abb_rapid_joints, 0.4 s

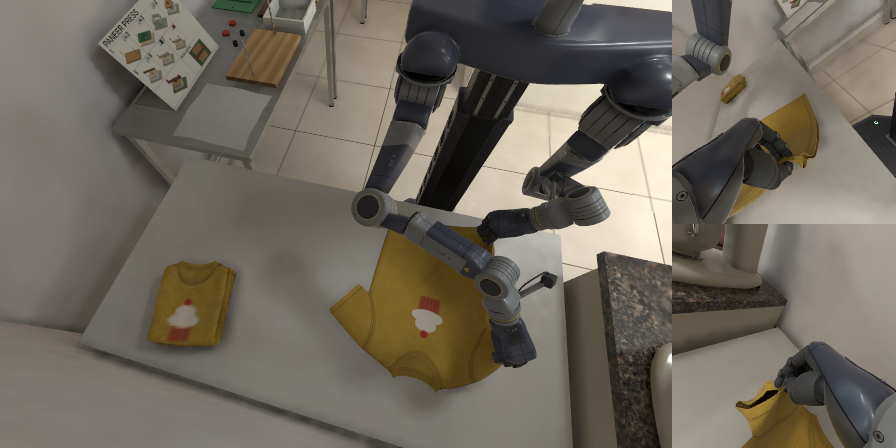R joints 5 62 -72 74 41 -56 40, 555 129 153, 0 22 -98, 87 49 11, 0, tips 14 64 114, 21 48 122, 3 50 123, -12 50 122, -28 51 109. L joints -40 -4 33 134 43 -114 -54, 253 76 143, 0 -1 -100, -9 100 -1, 1, tips 15 -41 123, 21 -56 125, 4 -57 124, -12 -52 121, -28 -55 109. Torso joints 596. Base. Camera 711 -236 943, -42 -13 -90, -25 97 -3
T_ROB_R: MoveAbsJ [5.4,61.8,-71.8,74.4,40.6,-56.4,40.0], vmax, fine, tool0;
T_ROB_R: g_MoveTo 0.0;
T_ROB_R: Set_thumb [13.5,63.8,113.6];
T_ROB_R: Set_index [21.4,48.5,122.4];
T_ROB_R: Set_middle [3.4,49.9,122.6];
T_ROB_R: Set_ring [-12.3,50.2,121.9];
T_ROB_R: Set_little [-27.9,51.4,109.3];
T_ROB_L: MoveAbsJ [-39.5,-4.0,32.7,134.2,43.2,-113.9,-53.7], vmax, fine, tool0;
T_ROB_L: g_MoveTo 0.8;
T_ROB_L: Set_thumb [15.3,-41.0,122.7];
T_ROB_L: Set_index [21.0,-56.3,125.0];
T_ROB_L: Set_middle [4.2,-57.3,124.4];
T_ROB_L: Set_ring [-12.3,-52.4,121.4];
T_ROB_L: Set_little [-27.6,-54.5,109.2];
Set_torso [596.1];
Set_base [0.0,0.0,0.0];

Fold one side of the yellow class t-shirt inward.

T_ROB_R: MoveAbsJ [5.4,61.3,-72.2,74.1,40.3,-55.8,40.1], vmax, fine, tool0;
T_ROB_R: Set_thumb [19.5,77.8,103.5];
T_ROB_R: Set_index [19.3,32.5,114.1];
T_ROB_R: Set_middle [5.2,44.0,119.2];
T_ROB_R: Set_ring [-12.4,50.1,121.9];
T_ROB_R: Set_little [-27.8,51.4,109.3];
T_ROB_L: MoveAbsJ [-40.6,-5.4,33.4,133.7,43.4,-112.3,-54.2], vmax, fine, tool0;
T_ROB_L: g_MoveTo 0.0;
T_ROB_L: Set_thumb [15.7,-47.1,120.7];
T_ROB_L: Set_index [20.6,-50.7,123.1];
T_ROB_L: Set_middle [4.3,-55.9,123.7];
T_ROB_L: Set_ring [-12.2,-52.2,121.4];
T_ROB_L: Set_little [-27.7,-54.8,109.2];
Set_torso [637.0];
Set_base [-0.1,-0.1,0.0];
